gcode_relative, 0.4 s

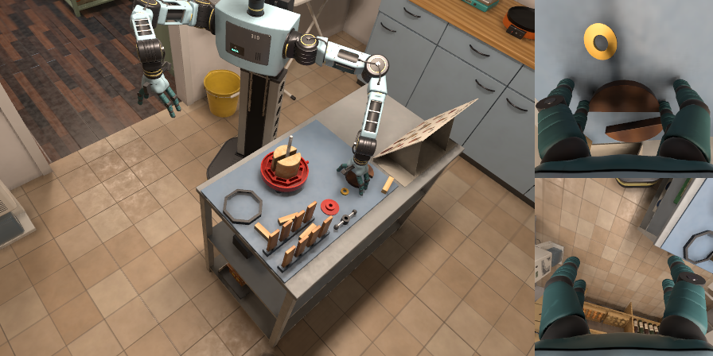R 554 -133 341, 0 0 -100, 0 100 0, 112, tips 19 -66 131, 19 66 131, -19 66 131, -19 -66 131. L 286 595 30, -6 4 -100, -53 -85 0, 112, tips 19 71 128, 19 -72 128, -19 -60 133, -19 61 133. Base. Camera 1355 536 1285, -58 -17 -80, -40 91 9

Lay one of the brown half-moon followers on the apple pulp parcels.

T2 G91 G1 X6.9 Y-9.3 Z71.8 A0.0 B0.1 C11.8 S111.7
